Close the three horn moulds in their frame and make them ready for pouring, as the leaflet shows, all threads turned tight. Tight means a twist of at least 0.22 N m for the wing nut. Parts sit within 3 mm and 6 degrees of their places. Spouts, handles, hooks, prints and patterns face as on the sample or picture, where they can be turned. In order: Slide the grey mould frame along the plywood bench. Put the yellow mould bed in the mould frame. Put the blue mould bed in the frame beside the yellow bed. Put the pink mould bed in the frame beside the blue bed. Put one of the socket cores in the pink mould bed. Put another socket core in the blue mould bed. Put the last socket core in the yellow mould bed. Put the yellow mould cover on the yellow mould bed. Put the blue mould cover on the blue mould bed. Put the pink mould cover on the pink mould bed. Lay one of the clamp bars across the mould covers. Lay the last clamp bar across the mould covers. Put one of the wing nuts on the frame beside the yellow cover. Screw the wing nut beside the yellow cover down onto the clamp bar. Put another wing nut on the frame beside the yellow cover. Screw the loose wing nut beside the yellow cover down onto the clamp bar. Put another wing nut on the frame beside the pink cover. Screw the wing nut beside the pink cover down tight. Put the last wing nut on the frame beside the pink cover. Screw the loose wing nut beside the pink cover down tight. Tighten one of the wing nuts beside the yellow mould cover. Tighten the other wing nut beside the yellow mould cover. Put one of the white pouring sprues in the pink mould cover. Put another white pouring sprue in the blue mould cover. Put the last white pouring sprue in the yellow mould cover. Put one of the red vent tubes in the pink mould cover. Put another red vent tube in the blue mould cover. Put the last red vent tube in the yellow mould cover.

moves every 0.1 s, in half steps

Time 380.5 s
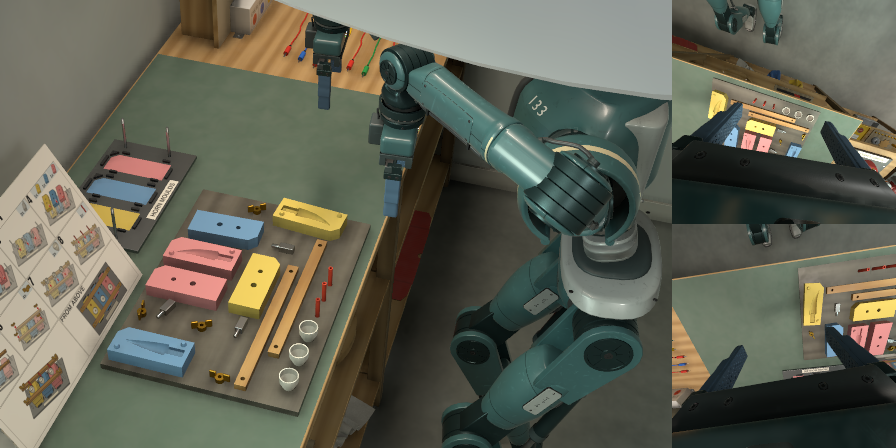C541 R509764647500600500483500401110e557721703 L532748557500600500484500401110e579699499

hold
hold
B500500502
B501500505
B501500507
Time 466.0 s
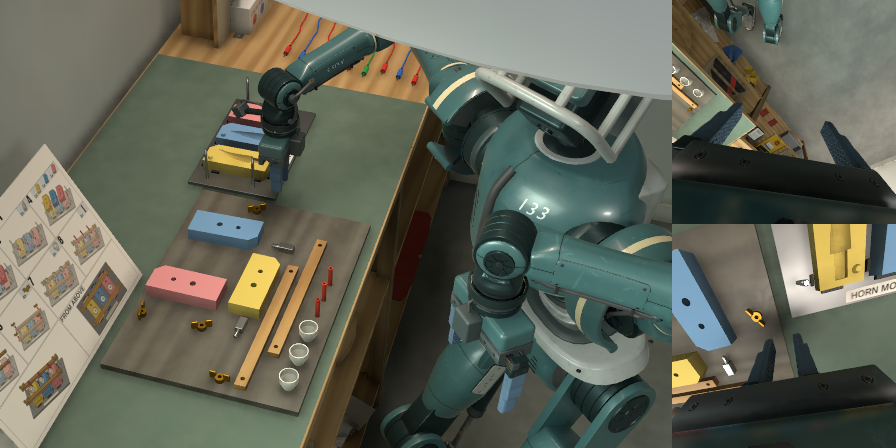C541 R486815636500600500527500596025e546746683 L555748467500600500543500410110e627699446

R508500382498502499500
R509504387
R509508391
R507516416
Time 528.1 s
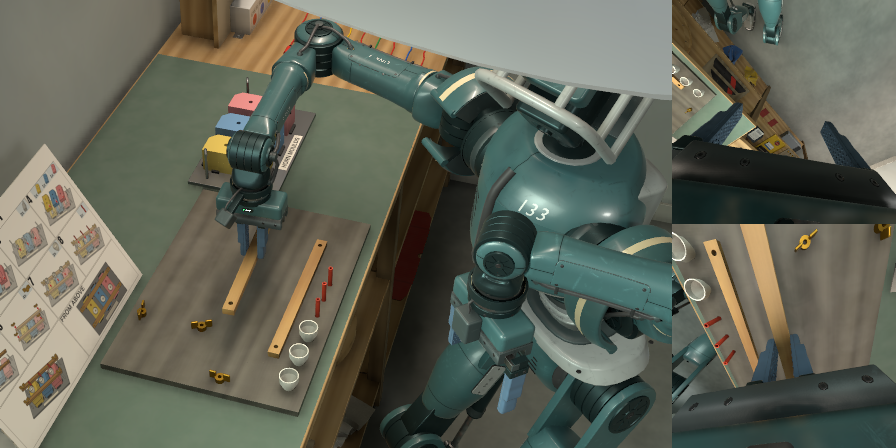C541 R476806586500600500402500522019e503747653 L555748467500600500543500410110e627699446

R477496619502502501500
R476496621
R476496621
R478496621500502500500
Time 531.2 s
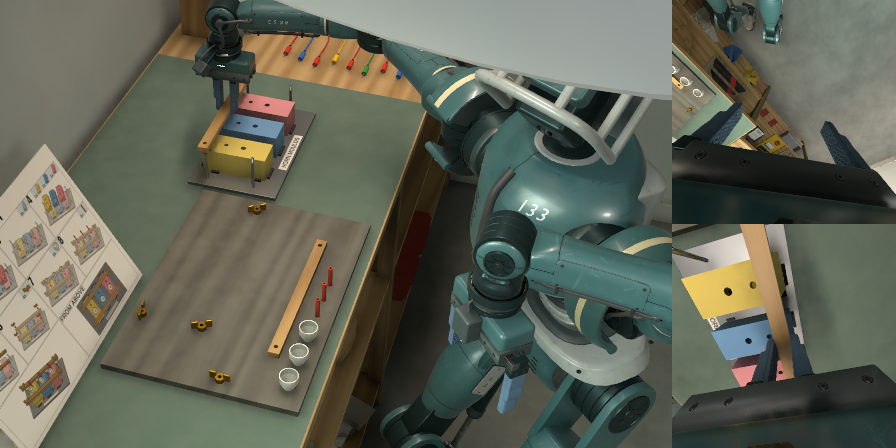C541 R457808690500600499403500525019e531749677 L555748467500600500543500410110e627699446

R500502500
hold
R500502500
hold
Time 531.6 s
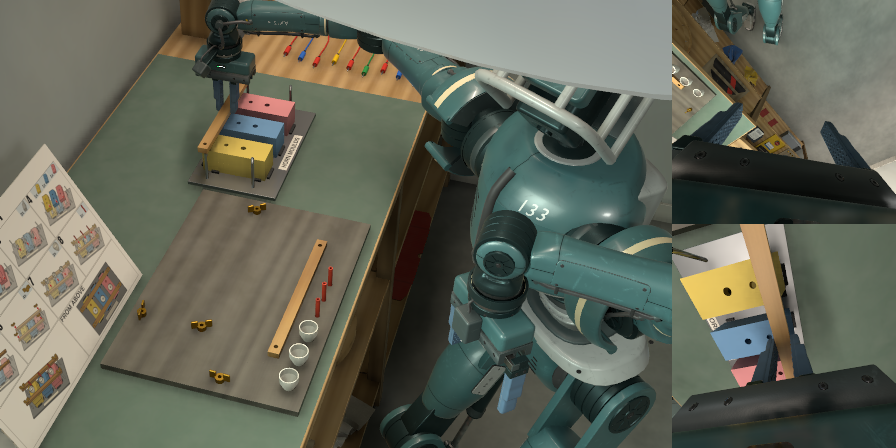C541 R457809691500600499403500525019e531749677 L555748467500600500543500410110e627699446

R500504500
R500506500
hold
hold
hold
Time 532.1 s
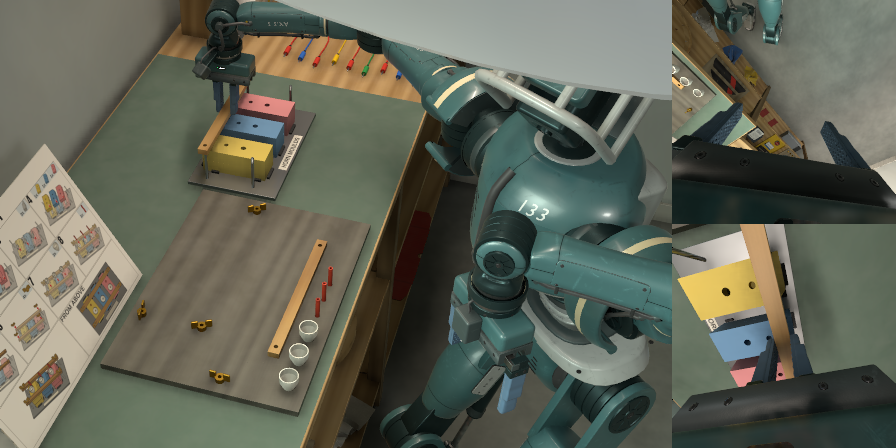C541 R457809691500600499403500525019e531749677 L555748467500600500543500410110e627699446

R500504500
R500510500
R500516500
R500520500
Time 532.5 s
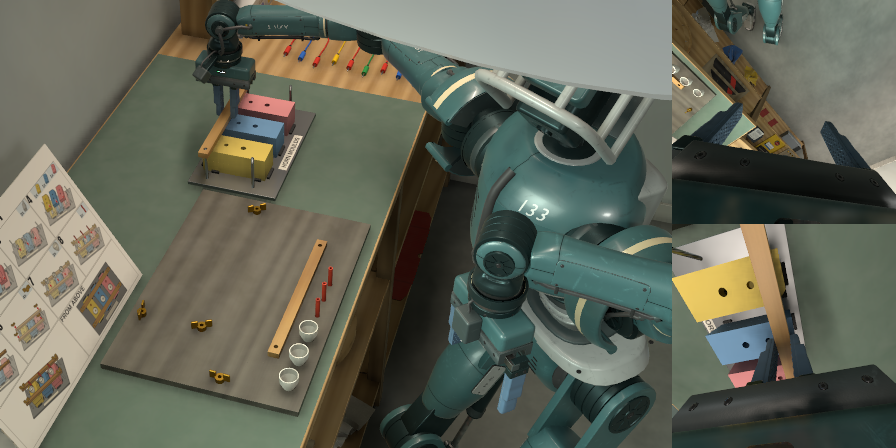C541 R457812691500600499403500525019e530749677 L555748467500600500543500410110e627699446

R500518500
R500512500
R500506500
hold
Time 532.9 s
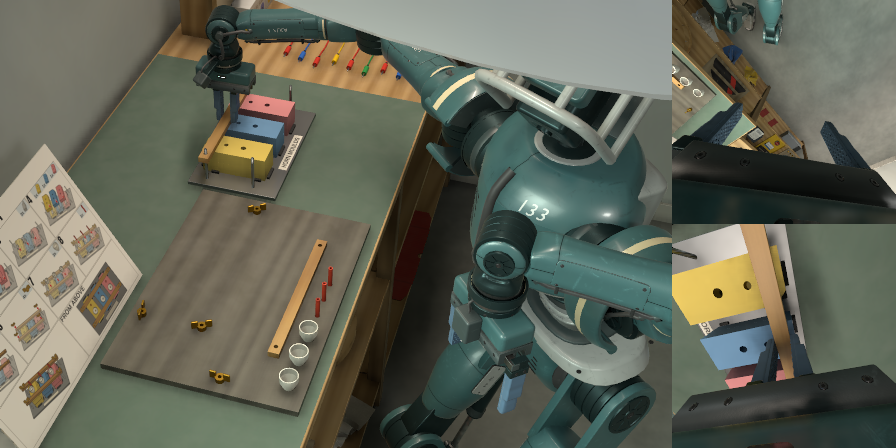C541 R457814691500600499403500525019e530749677 L555748467500600500543500410110e627699446

hold
R500500500500500500510
R500500500500500500508
hold
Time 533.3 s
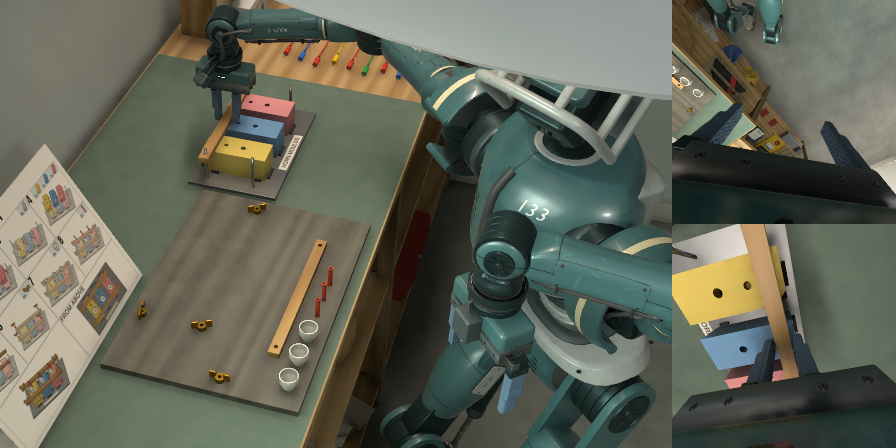C541 R457814690500600499403500525027e530749677 L555748467500600500543500410110e627699446

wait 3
R500496500
R501488498500500500505
R504474493
R508464482
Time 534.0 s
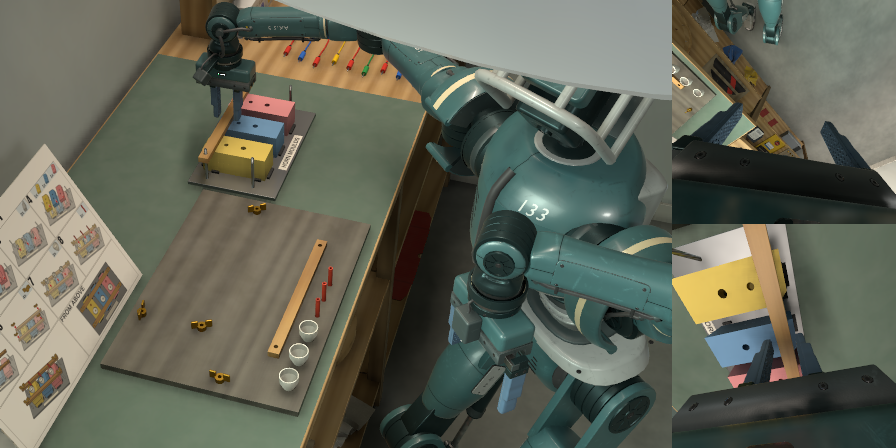C541 R457812690500600499403500525032e531749677 L555748467500600500543500410110e627699446

R519466445
R531476407
R539488391
R541496385498502499500
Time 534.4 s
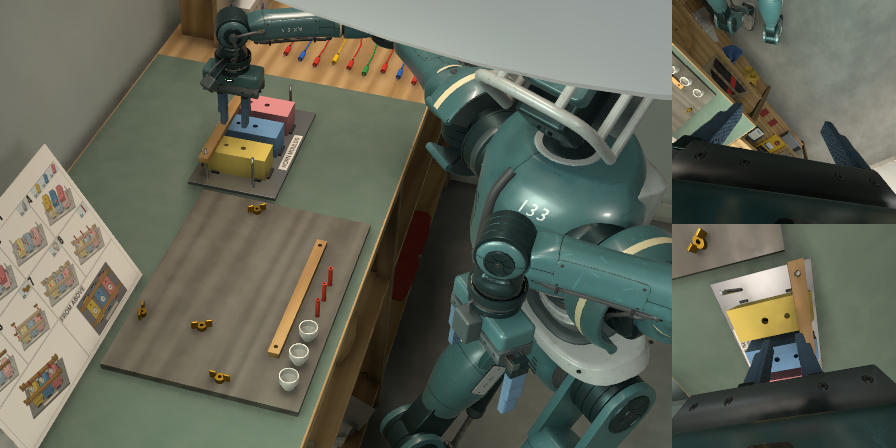C541 R463806673500600500403500524032e538748681 L555748467500600500543500410110e627699446

R541500385
R541502385
R541502383e492504499
R539502384e483506494
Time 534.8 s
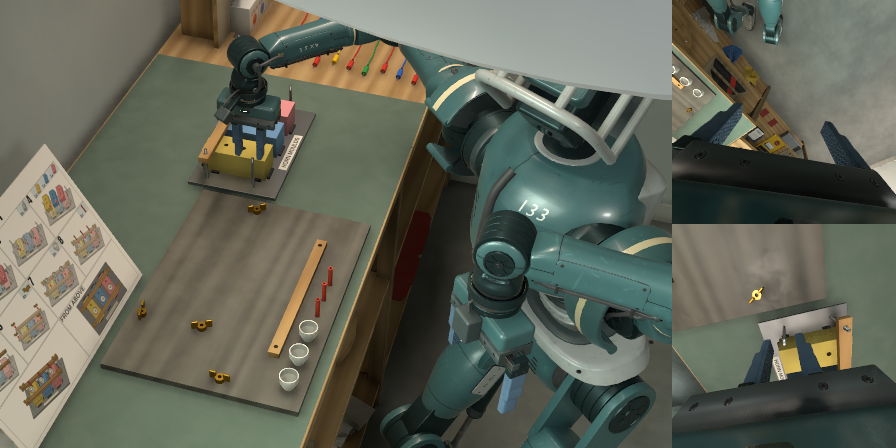C541 R472806648500600500403500525032e540748681 L555748467500600500543500410110e627699446

R540500382e472504489
R541500385e463504485
R541500385
R541500385500502500500
